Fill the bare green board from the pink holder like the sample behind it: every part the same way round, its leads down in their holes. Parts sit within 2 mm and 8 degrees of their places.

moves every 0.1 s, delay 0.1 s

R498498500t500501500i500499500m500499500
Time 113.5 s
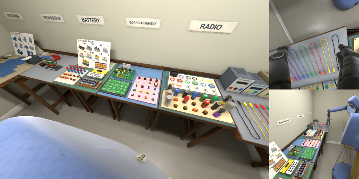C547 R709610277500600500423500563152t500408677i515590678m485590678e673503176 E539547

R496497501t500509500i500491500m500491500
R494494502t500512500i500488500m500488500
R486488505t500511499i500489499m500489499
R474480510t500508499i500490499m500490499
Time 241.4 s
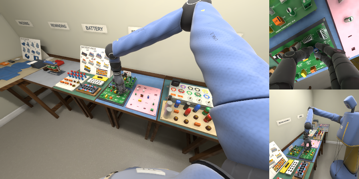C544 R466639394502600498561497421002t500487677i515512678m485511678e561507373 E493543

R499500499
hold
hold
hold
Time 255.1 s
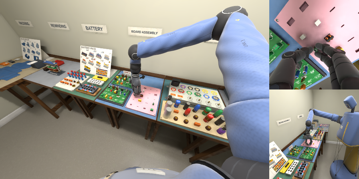C544 R500640392500600500542500409002t500487677i515511679m485510679e597515368 E493543

R499495499t500502499i500498499m500498499
R498490498
R492484496e494491499
R481479492e486487500
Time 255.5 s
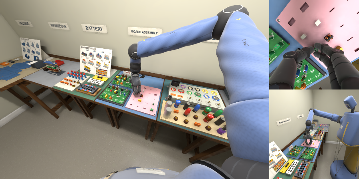C544 R499638391500600500542500409000t500488677i515509678m485509678e596513368 E493543

R466480487e474489504
R453488482e462495509
R446495480e454500511
R444498479e452502510
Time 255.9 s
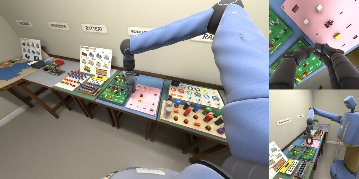C544 R483632386500600500542500409000t500488676i515510678m485509678e580509371 E493543

R450499481e457504508
R457500483e463504506
R467503487
R478507491
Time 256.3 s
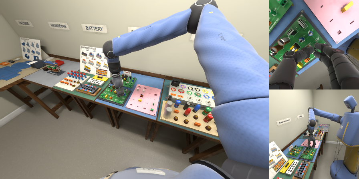C544 R463632378501600500542499409000t500488676i515510678m485509678e562510374 E493543

R488509495
R495509497
R498507498
R500504499
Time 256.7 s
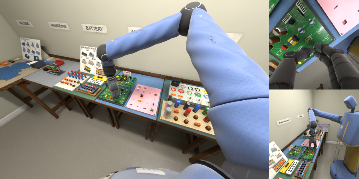C544 R458636376500600500542499409000t500488676i515510678m485509678e559513375 E493543

R500501499
hold
hold
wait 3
R499500499
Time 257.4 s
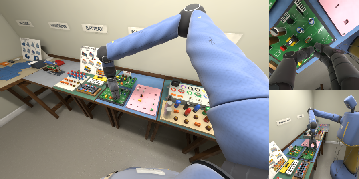C544 R458637377500600500542500409000t500488676i515510678m485509678e559513375 E493543

R499502499500500499500
R499504499
R499505499
R499505499
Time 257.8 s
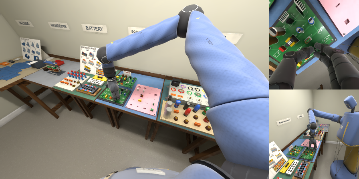C544 R458639377501600499542499409000t500488676i515510678m485509678e558515375 E493543

R500503499
hold
hold
hold
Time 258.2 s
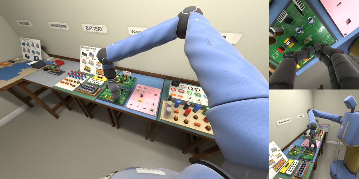C544 R458640377501600499542499409000t500488676i515509678m485508678e558515376 E493543

hold
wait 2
Rt500497500i500504500m500504500
Rt500492500i500508500m500509500
Rt500491500i500510500m500511500
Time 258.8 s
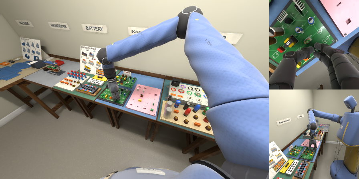C544 R458640377501600499542499409001t500487676i515511678m485510678e558515375 E493543

R499499499i500509500m500510500
Ri500505500
Ri500501500m500502500
hold
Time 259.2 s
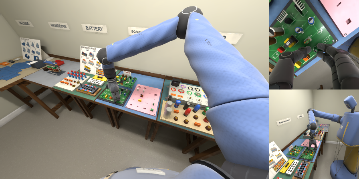C544 R458640377501600499542499409019t500479676i515520678m485520678e558515375 E493543

R499494499m500499500
R500486499
R507481496500502500500
R519480491500506500500e522488495
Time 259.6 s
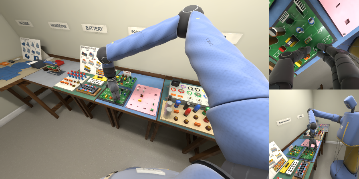C544 R459636376501600500542499409018t500479676i515520678m485520678e560512374 E493543

R534484486500510500500e535491494
R547491481500515500500e549498494
R555499478499518500500e554498491
R559501477499519500500e552485484
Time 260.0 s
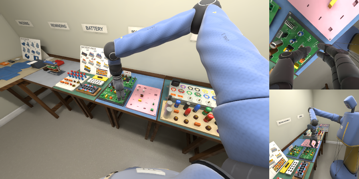C544 R476631370500600500524500403018t500479676i515519678m485520678e580509371 E493543

R559501476500519499500e554489483
R558502476500518499500e557501484
R558504477499518499500e559509483
R558504478499519499500e560509479
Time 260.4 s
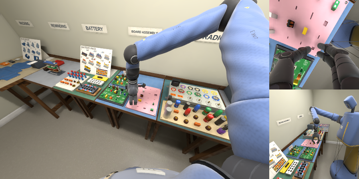C544 R502633360500600500496500400018t500479676i515519678m485520678e605507363 E493543

R554504479500517499500e555508477
R547503481500515499500e550510478
R536503484500512499500e539510482
R525503489500508499500e527507486
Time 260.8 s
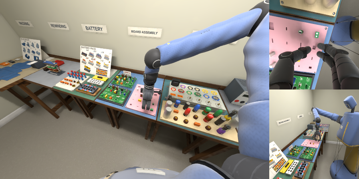C544 R524635352500600501472500404018t500479676i515519678m485520678e625511353 E493543

R514501494499505499500e516504491
R506500497
R501500498
hold
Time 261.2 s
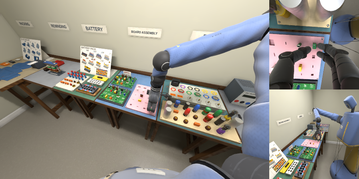C544 R530636349500600500466500406018t500479676i515519678m485520678e629511351 E493543

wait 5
R499499499
hold
hold
R500503499
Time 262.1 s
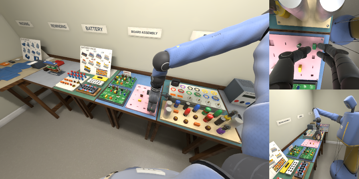C544 R530636349500600500466500406018t500479676i515519678m485520678e629511351 E493543

R501508498501501500500
R500511498
R499510499
R499507499
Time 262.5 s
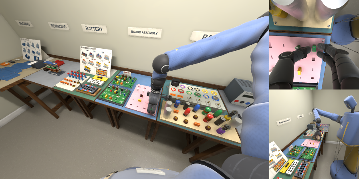C544 R530641349500600500465500406018t500479676i515519678m485520678e628515353 E493543

R499503499
hold
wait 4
R500499499t500505500i500496500m500496500
hold
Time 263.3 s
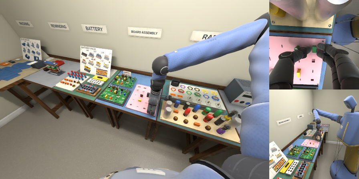C544 R530642349500600500465501406018t500479676i515519678m485519678e629516353 E493543

Ri500496500m500496500
Rt500505500i500496500m500496500
Rt500499500i500495500m500496500
Rt500501500i500499500m500499500
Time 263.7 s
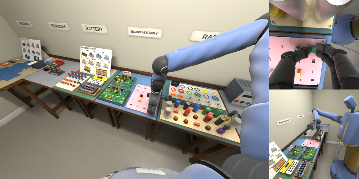C544 R530642349500600500465501406009t500484677i515515678m485515678e629516353 E493543

Rt500503498i500499499m500499499
hold
R499496499t500505498i500498499m500498499
R499490499t500504499
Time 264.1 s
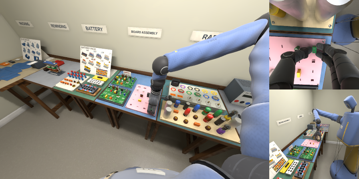C544 R530642349500600500465500406009t500484676i515515678m485516678e629515353 E493543

R491485501i500497499
R478484506e486488506
R463488512e468490516
R448494517e454492524
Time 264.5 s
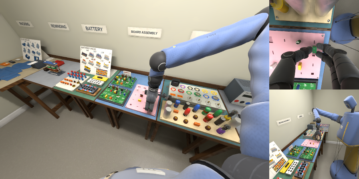C544 R521636352500600501465501406009t500484676i515515678m485516678e620510357 E493543

R440499520e445497527
R438501521500500501500e444500524
R439501520e446504521
R440501520e446504518
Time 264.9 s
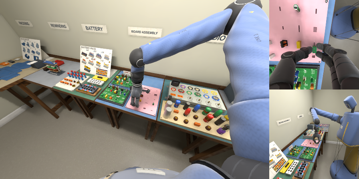C544 R495636362500600500465500406009t500485676i515515678m485516678e594509367 E493543

R444502518
R449502516
R460502513
R473502509
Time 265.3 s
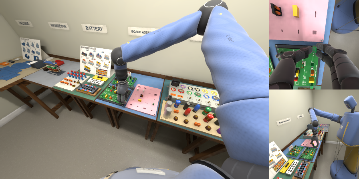C544 R474637369500600500465500406009t500485676i515515678m485516678e574511373 E493543

R484501505
R493500502
hold
R499499499
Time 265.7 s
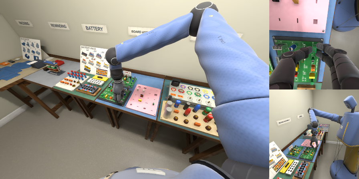C544 R470638371500600500465500406009t500485676i515515678m485516678e570512374 E493543

hold
hold
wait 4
R499500499499500500500
R499502500498501500500e502503501
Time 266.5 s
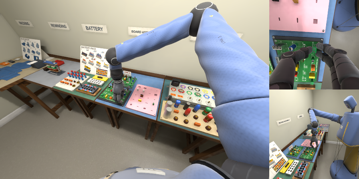C544 R470638371499600500465500406009t500485676i515515678m485516678e570512374 E493543

R499505500e500503501
R500506499500501500500
R500505499
R499502499
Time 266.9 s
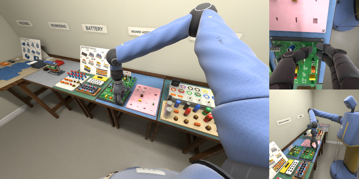C544 R470641371499600498464498407009t500485676i515515678m485516678e570513374 E493543

R499501499
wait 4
R499499499
hold
hold
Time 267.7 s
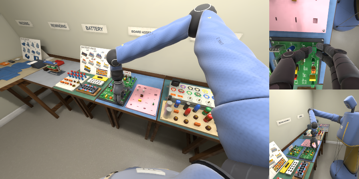C544 R470641371499600498464498407008t500484676i515515678m485516678e570514374 E493543

hold
Rt500501500i500498500
Ri500499500m500499500
Rt500499500i500501500m500501500
Rt500497500i500503500m500503500
Rt500497500i500504500m500504500
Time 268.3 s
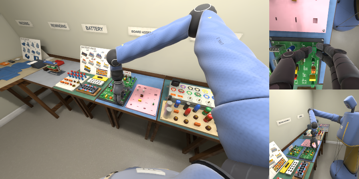C544 R470641371499600498464498407010t500483677i515515678m485516678e570513374 E493543

Rm500503500
Rt500498500i500504500m500501500
Rt500498500
R500497499i500504501
